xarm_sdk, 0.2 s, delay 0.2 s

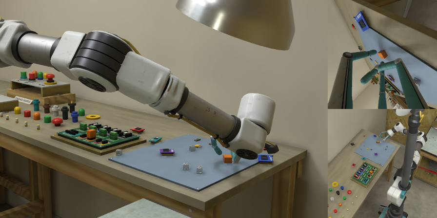R 543 -594 21, 54 58 -61, -84 37 -39, 52, tips 0 -27 199, -38 -22 123, -23 13 200. Base. Camera -448 -1244 418, 72 66 -22, 67 -74 2
arm.set_servo_cartesian([543.3, -593.9, 20.6, -147.5, 43.3, -90.0])
arm.set_gripper_position(253)
arm.move_thumb(0.0, -26.8, 199.5)
arm.move_index(-38.2, -22.2, 122.8)
arm.move_middle(-22.7, 13.3, 199.9)
base.move(0.0, 0.0, 0.0)

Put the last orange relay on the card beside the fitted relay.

arm.set_servo_cartesian([543.4, -594.3, 4.1, -147.2, 43.0, -89.4])
arm.move_thumb(0.0, -26.7, 199.5)
arm.move_index(-37.7, -22.2, 123.1)
arm.move_middle(-22.8, 13.2, 199.8)
base.move(-0.1, 0.0, 0.0)
